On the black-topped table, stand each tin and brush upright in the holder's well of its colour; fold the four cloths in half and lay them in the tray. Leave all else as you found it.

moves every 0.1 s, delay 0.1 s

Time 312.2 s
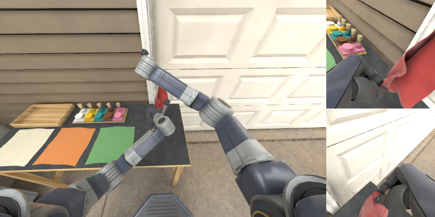C545 R502589382478587545589500545000t510540625i517549625m506545563r490543556l478542551e552574316 L493627369528561574593502463000t514461625i517449625m506455563r490457556l478458551e451626274

R510502500500485500500 L484489496495516502500
R510502500500485500500 L485489497495516503500
R510502500500485500500e527507495 L486488498495516503500
R510501500500484500500 L486486499495516503500
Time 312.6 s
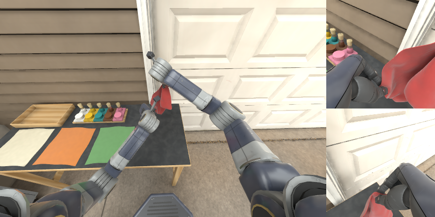C545 R505590382468587538577500564000t510540625i517549625m506545563r490543556l478542551e563579315 L487623367543567560581501441000t514461625i517449625m506455563r490457556l478458551e444628268

R510502500500484500500 L486485502495516504500
R510503500500485500500 L487484504496515506500e484489515
R510503500500485500500 L489483506496515507500
R510503500500485499500 L489482508496515507500t502485495
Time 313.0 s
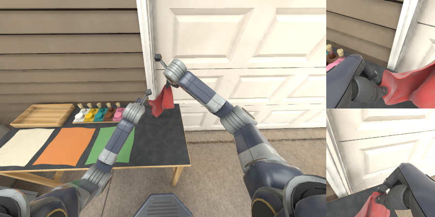C545 R509592382460587529560500580000t510541625i517549625m506545563r490543556l478542551e574582312 L481617368550574544565502424000t514461625i517449625m506455563r490457556l478458551e437626271

R511502500500485499500 L490481509496515506500
R511502500499485499500 L490481510496515506500
R510503500499485499500e517502492 L491481510496516507500
R510503500500485499500 L492482509496516507500
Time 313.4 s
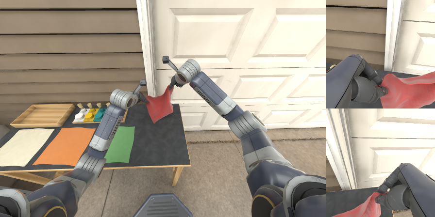C545 R514593382456588519540500592000t510541625i517549625m506545563r490543556l478542551e582585308 L477609372551582528546502411000t514461625i517449625m506455563r490457556l478458551e431619280

R510502501500485499500 L492482509496515507500
R510502500500485499500 L493483510497514508500
R510502500500485498500 L494483511498514508500
R509502500499486498500 L495483511498513508500
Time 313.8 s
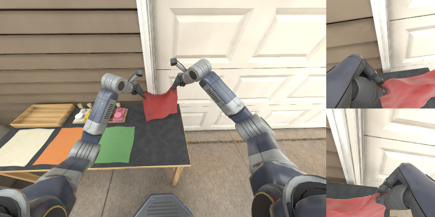C545 R518595382455589508518500598000t509541625i517549625m506545563r490543556l478542551e588586305 L474602376545589512524501403000t514461625i517449625m506455563r490457556l478458551e426608290

R507502500499489498500 L496485510499511508500
R506501500500491498500 L497488508500510507500
R505500499500492498500 L498492505500508505500
R504500499500494499500 L498493503500505503500
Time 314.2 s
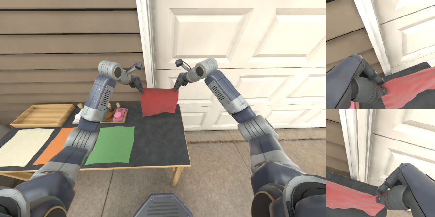C545 R521596383457590500500500600000t509541625i517549625m506545563r490543556l478542551e590586303 L472596380536593503506501400000t514461625i517449625m506455563r490457556l478458551e425597297

L499496501500503502500
R500499499500499500500
R500499498
L499499499
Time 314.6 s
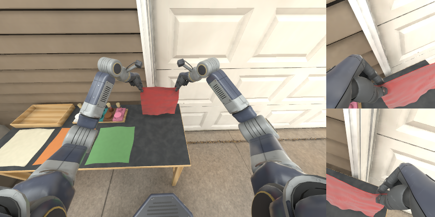C545 R522596383457590498497500600000t509541625i517549625m506545563r490543556l478542551e590586303 L471596381534594501503501400000t514461625i517449625m506455563r490457556l478458551e425595298

hold
hold
hold
L499499499
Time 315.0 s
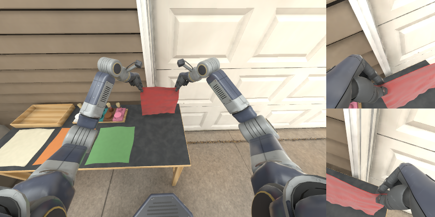C545 R522596382457590498497500600000t509541625i517549625m506545563r490543556l478542551e590586303 L471596381534594502503501400000t514460625i517449625m506455563r490457556l478458551e425595298

hold
hold
hold
hold
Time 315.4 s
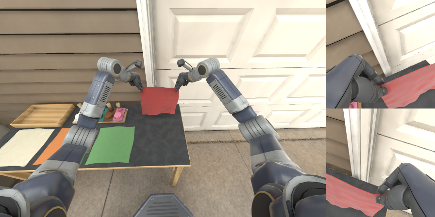C545 R522596382457590498497500600000t509541625i517549625m506545563r490543556l478542551e590586303 L471596381534594502503501400000t514460625i517449625m506455563r490457556l478458551e425595298

hold
hold
hold
hold
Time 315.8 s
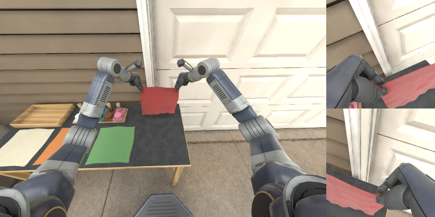C545 R522596382457590498497500600000t509541625i517549625m506545563r490543556l478542551e590586303 L471596381534594502503501400000t514460625i517449625m506455563r490457556l478458551e425595298

hold
hold
hold
hold
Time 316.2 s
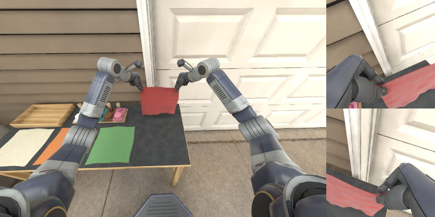C545 R522596382457590498497500600000t509541625i517549625m506545563r490543556l478542551e590586303 L471596381534594502503501400000t514460625i517449625m506455563r490457556l478458551e425595298

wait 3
R497499497500500499500 L497499496
R494499494 L494499493
R491499491501499498500 L491499491
R489499489e499497502 L489499489500501501500
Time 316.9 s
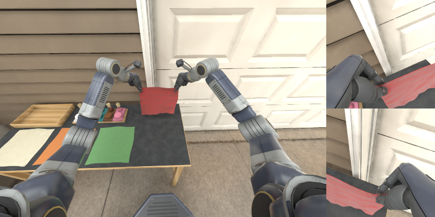C545 R520596381458591498497500600000t509541625i517549625m506545563r490543556l478542551e590586304 L470595379534594502503501400000t514460625i517449625m506455563r490457556l478458551e423596297

R486498486500499498500 L486499487
R484498484500499498500 L485498485499501501500e488502493
R481498483500499498500 L482498482499501502500
R478498481500499497500 L480498480500501502500
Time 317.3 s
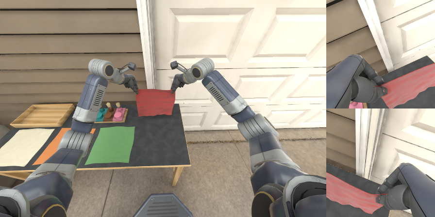C545 R515595376461592498495500600000t509541625i517549625m506545563r490543556l478542551e589585304 L464595375533594501502500400000t514460625i517449625m506455563r490457556l478458551e420597295

R477498479500499496500 L478499479500501502500
R477498478500499496500 L477498479500502502500
R476498478500498497500 L477498479
R476498479500498497500e489494507 L478498478500501501500
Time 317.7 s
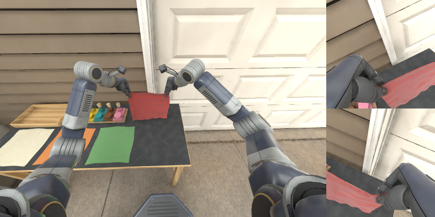C545 R505595368466594498494500600000t509541625i517549625m506545563r490543556l478542551e585584307 L455595366530596501500501400000t514460625i517449625m506455563r490457556l478458551e415601289

R477498478500499497500e487491508 L478498478500502502500
R477498478500499497500e485493508 L478499479499502502500
R478498479500498497500e483493508 L479498480499501502500
R479499481500498497500 L480498481500501502500
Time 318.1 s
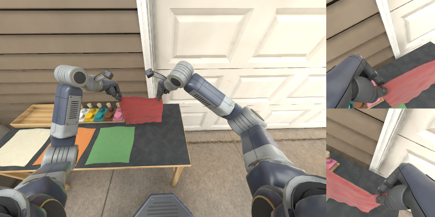C545 R495594359470595498492500600000t509542625i517549625m506545563r490543556l478542551e580581310 L445594357528596500498501400000t514460625i517449625m506455563r490457556l478458551e410603283

R482498483500499497500 L483498482500501502500
R484498484 L485499484
R487499487500499498500 L488499487500501501500
R489499489 L490499490
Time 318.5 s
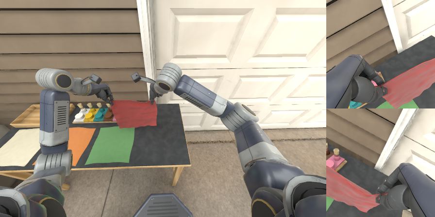C545 R487594351474596497490500600000t509542625i517549625m506545563r490543556l478542551e573579313 L437594350525597500498501400000t514460625i517449625m506455563r490457556l478458551e407605278

R492499492500500499500 L493499492499501501500
R495499493 L495498494
R498499496 L498498496
hold
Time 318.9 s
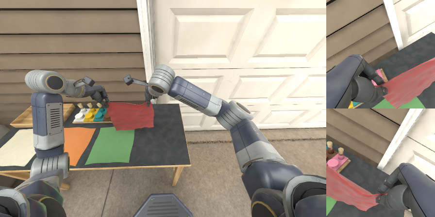C545 R483594348476597497490500599000t509542625i517549625m506545563r490543556l478542551e569578314 L433594346524597499496500400000t514460625i517449625m506455563r490457556l478458551e406606276

hold
hold
hold
hold
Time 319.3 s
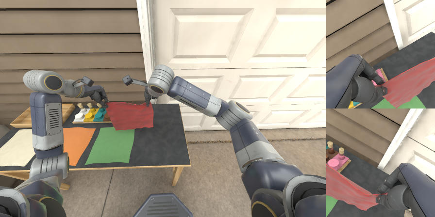C545 R483594348476597497490500599000t509542625i517549625m506545563r490543556l478542551e569578314 L433594346524597499496500400000t514460625i517449625m506455563r490457556l478458551e405606276

R502500499 L502499499
hold
hold
hold
hold
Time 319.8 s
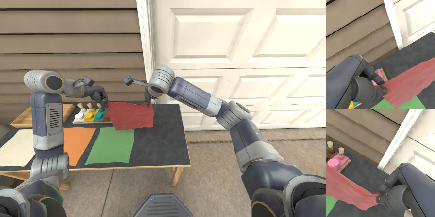C545 R483594348476597497490500599000t509542625i517549625m506545563r490543556l478542551e569578314 L433594346524597499496500400000t514460625i517449625m506455563r490457556l478458551e405606276

B500503500
B501508500
B502513500
B503519500
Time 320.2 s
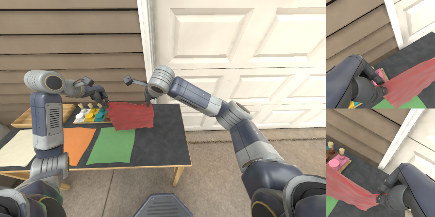C545 R483594348475597497490500599000t509542625i517549625m506545563r490543556l478542551e569578314 L433593346524597499496500400000t514460625i517449625m506455563r490457556l478458551e405606276

B504524500
B504529499
B505534499
R500499498 B506539500
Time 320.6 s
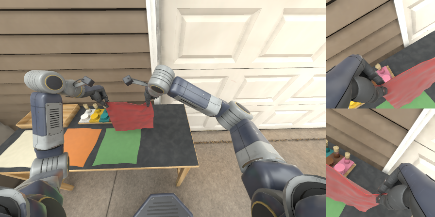C545 R483594348475597497490501599000t509542625i517549625m506545563r490543556l478542551e571578314 L433594346524597499496500400000t514460625i517449625m506455563r490457556l478458551e407606276

B506543500
B507547500
B508551499
B508554499
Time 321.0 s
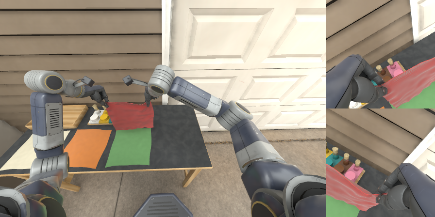C545 R483594348475597497490500599000t509542625i517549625m506545563r490543556l478542551e572578314 L433593346524597499496500400000t514460625i517449625m506455563r490457556l478458551e408606276

B508557500
B509560500
B509563499
B509565499
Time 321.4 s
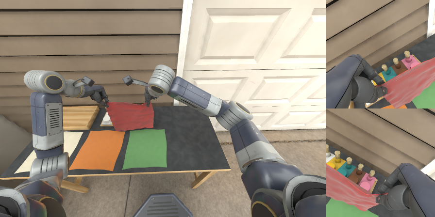C545 R483594348475597497490500599000t509542625i517549625m506545563r490543556l478542551e572578314 L433594346524597499496500400000t514460625i517449625m506455563r490457556l478458551e409606276

B510566500
B510567500
B510568499
B510568499
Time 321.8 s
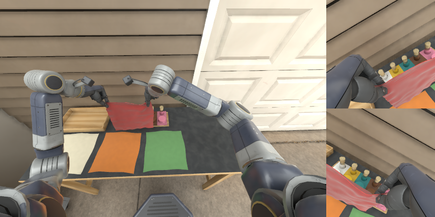C545 R483594348476597497490500599000t509542625i517549625m506545563r490543556l478542551e573578314 L433594346524597499496500400000t514460625i517449625m506455563r490457556l478458551e409606276

B510567499
B509566499
B509565500
B509564500
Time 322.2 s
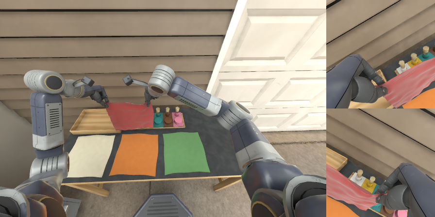C545 R483594348476597497490501599000t509542625i517549625m506545563r490543556l478542551e573578313 L433594346524597499496500400000t514460625i517449625m506455563r490457556l478458551e409606276

B510562499
B509559499
B508556500
B508553500
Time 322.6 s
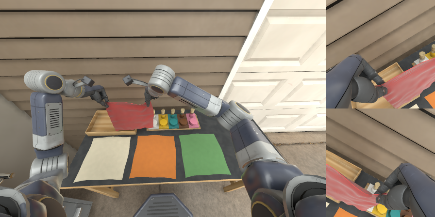C545 R483594348476597497490501599000t509542625i517549625m506545563r490543556l478542551e573578313 L433594346524597499496500400000t514460625i517449625m506455563r490457556l478458551e409606276

B508549499
B507545499
B505541500
B505537500
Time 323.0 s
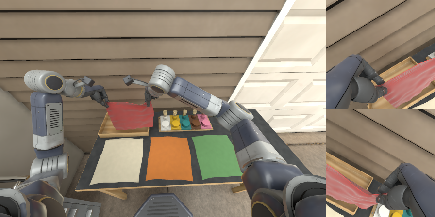C545 R483594348476597497490500599000t509542625i517549625m506545563r490543556l478542551e572578314 L434594346524597499496500400000t514460625i517449625m506455563r490457556l478458551e408606276

B505532500
B504527499
B503522499
B502516500
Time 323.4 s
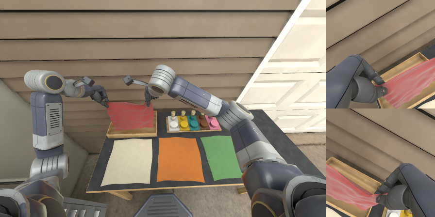C545 R483594348476597497490501599000t509542625i517549625m506545563r490543556l478542551e571578314 L434594346524597499496500400000t514460625i517449625m506455563r490457556l478458551e407606276

B502511500
B501506500
hold
hold
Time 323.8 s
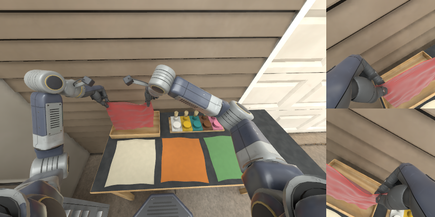C545 R483594348476597497490500599000t509542625i517549625m506545563r490543556l478542551e570578314 L434594346524597499496500400000t514460625i517449625m506455563r490457556l478458551e406606276

hold
hold
hold
hold
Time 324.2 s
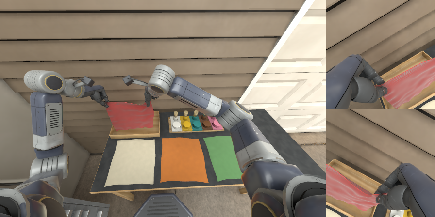C545 R483594348476597497490500599000t509542625i517549625m506545563r490543556l478542551e569578314 L433594346524597499496500400000t514460625i517449625m506455563r490457556l478458551e405606276

hold
hold
hold
hold
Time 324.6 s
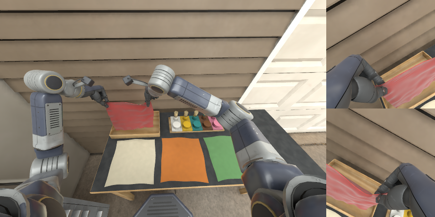C545 R483594348476597497490500599000t509542625i517549625m506545563r490543556l478542551e569578314 L433594346524597499496500400000t514460625i517449625m506455563r490457556l478458551e405606276

hold
hold
hold
hold
